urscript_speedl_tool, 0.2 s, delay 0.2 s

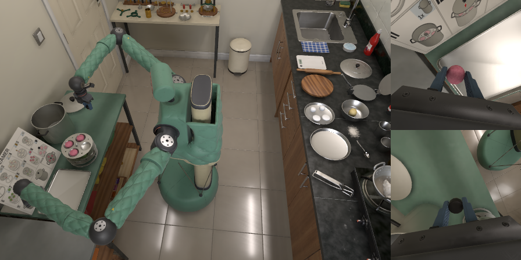R -731 1307 1184, 0 100 0, 91 0 -43, 30. L -884 1435 575, 0 100 0, 76 0 65, 42. Base. Camera 2274, -2 80 60, 100 2 0

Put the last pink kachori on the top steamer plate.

speedl(in_tool([0.002, -0.001, 0.001, 0.00, 0.00, 0.00]), a=5) # right
rq_move(255) # right
speedl(in_tool([0.033, 0.071, -0.186, 0.00, 0.00, 0.00]), a=5) # left
rq_move(160) # left
set_base([0.000, 0.000, 0.00])
